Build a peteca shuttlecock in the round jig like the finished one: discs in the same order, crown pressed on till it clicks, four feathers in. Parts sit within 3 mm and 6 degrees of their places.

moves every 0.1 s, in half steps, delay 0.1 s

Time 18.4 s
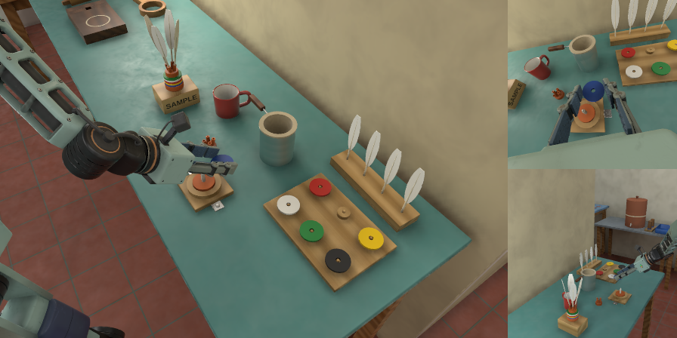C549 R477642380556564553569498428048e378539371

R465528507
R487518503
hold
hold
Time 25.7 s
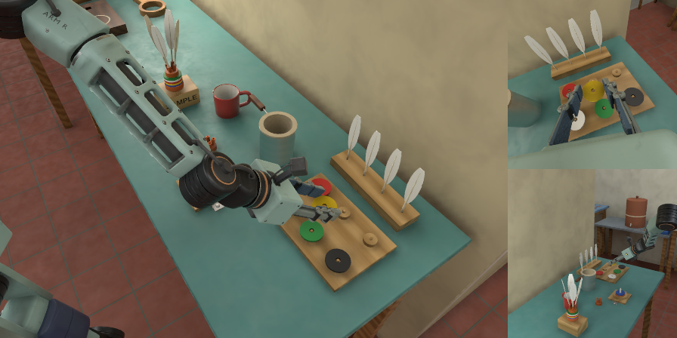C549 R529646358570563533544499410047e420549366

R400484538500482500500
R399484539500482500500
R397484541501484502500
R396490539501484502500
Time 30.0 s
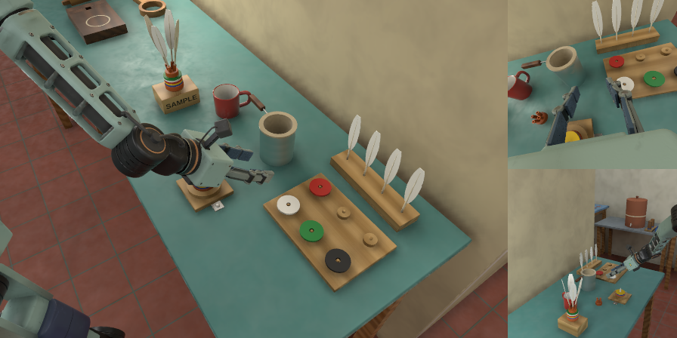C549 R501646380563564545559499419063e394542371

R613512495499518498500
R606524495499520498500
R594536497500518500500
R570538501500512500500
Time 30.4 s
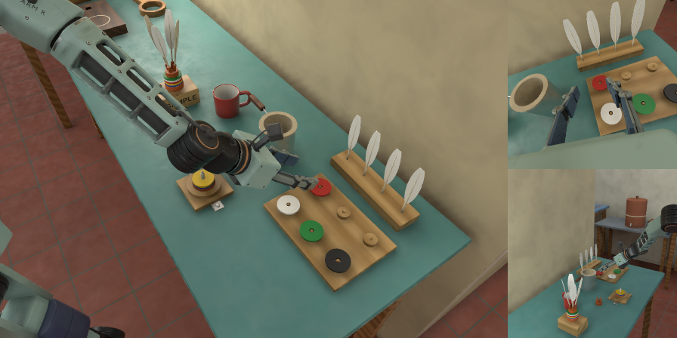C549 R524649379568564536548498412063e410547369

R542534505
R515522506502502499500
hold
hold
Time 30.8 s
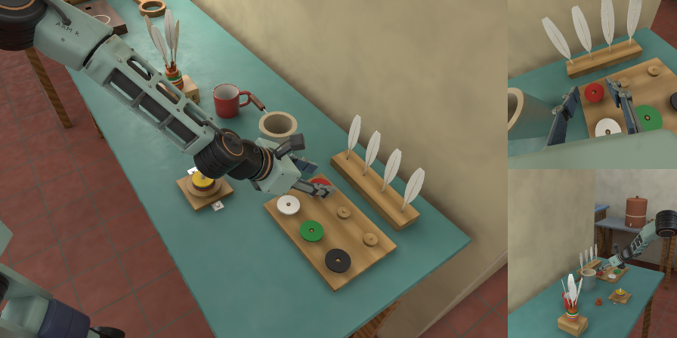C549 R533655379570563534544499410063e418555368

R498500501
hold
hold
R502512503
R507522505
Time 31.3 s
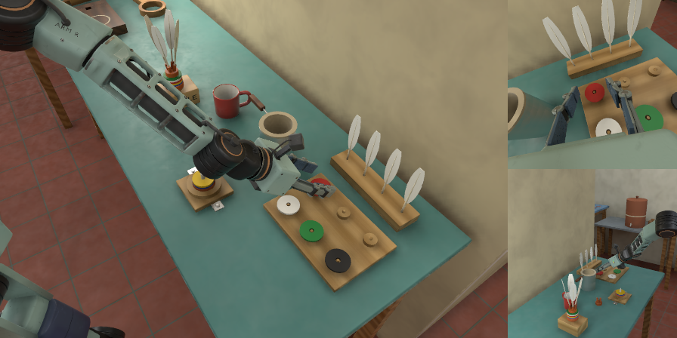C549 R533655379570563534545498410063e418555368

R505526503
R503520500
R502512499
hold
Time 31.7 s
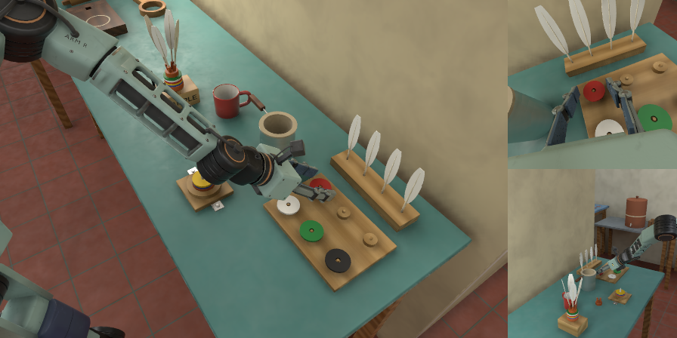C549 R533660380570563534545498411063e419559369

R500500500
R500500500500498500481
R500500500
hold
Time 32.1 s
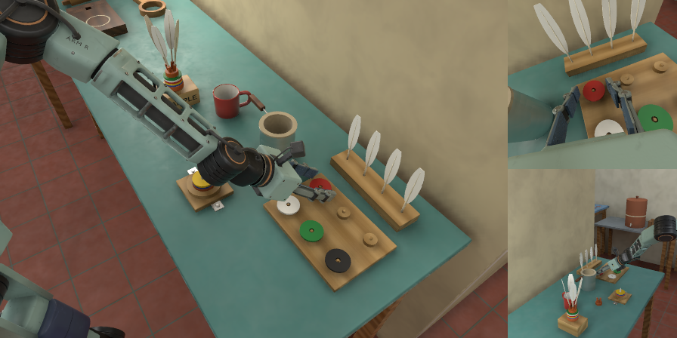C549 R534660380570563534545498411058e419560369

hold
hold
hold
R500500500500500500495
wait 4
R496480501
R488460502500498500500
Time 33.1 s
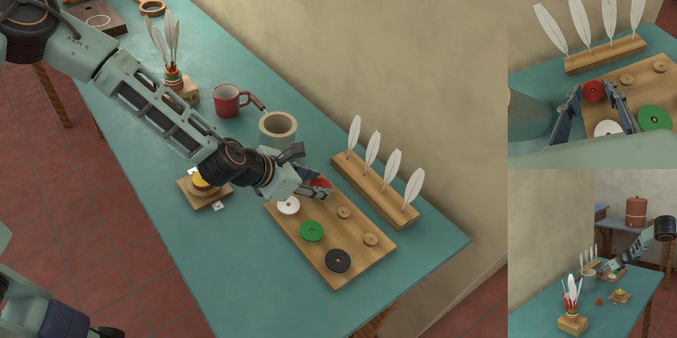C549 R534660380570563534545498411048e419560369

R463446501498492501500
R437446501500488500500
R413458503500486500500
R403470503500486500500
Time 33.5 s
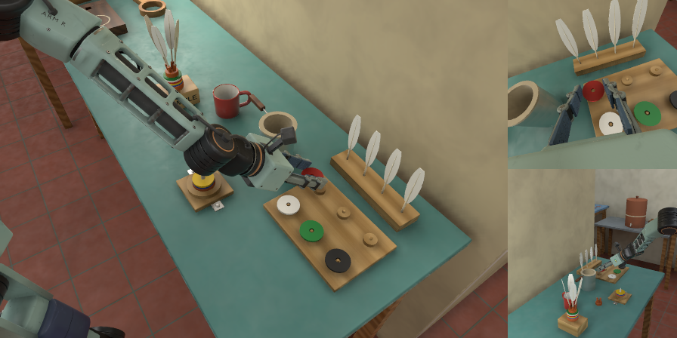C549 R526650380568563538550498413048e413550369

R400476503500486500500
R397478502500486500500
R397480502500486500500
R398482504500486500500e428478499
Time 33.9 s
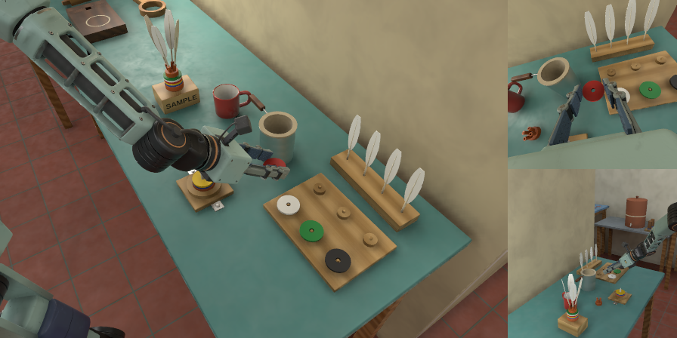C549 R504644381564563544558498419048e398542371

R396492504500486503500e425484498
R394500502501484502500e429490497
R400514503500484500500
R410526502500484500500
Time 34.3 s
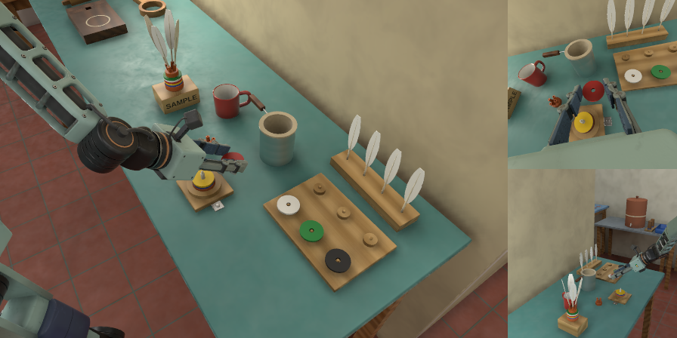C549 R482642382558563551566499425048e382538370

R440532502500490500500
R467530500501494502500
R486520501
hold
